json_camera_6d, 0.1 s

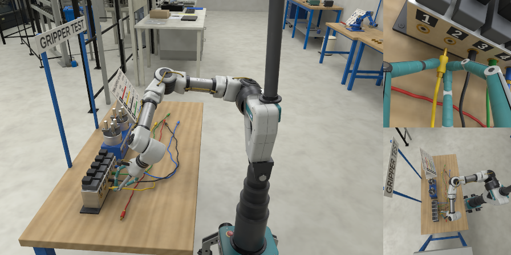R -324 257 1282, -62 58 53, 21 -53 82, 5, tips 0 -19 197, 4 1 198, -3 3 199. Base. Camera 917, 1 -87 -49
{"arm": {"position": [-0.324, 0.257, 1.282], "rotation": [-0.758, -0.620, -0.202, 0.214, -0.529, 0.821], "gripper": 0.005, "thumb": [0.000, -0.019, 0.197], "index": [0.004, 0.001, 0.198], "middle": [-0.003, 0.003, 0.199]}, "base": [0.000, 0.000, 0.000]}

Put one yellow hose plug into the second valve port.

{"arm": {"position": [-0.329, 0.256, 1.283], "rotation": [-0.759, -0.628, -0.172, 0.248, -0.522, 0.816], "gripper": 0.045, "thumb": [0.000, 0.008, 0.187], "index": [-0.033, -0.019, 0.175], "middle": [0.035, -0.020, 0.175]}, "base": [0.000, 0.000, 0.000]}
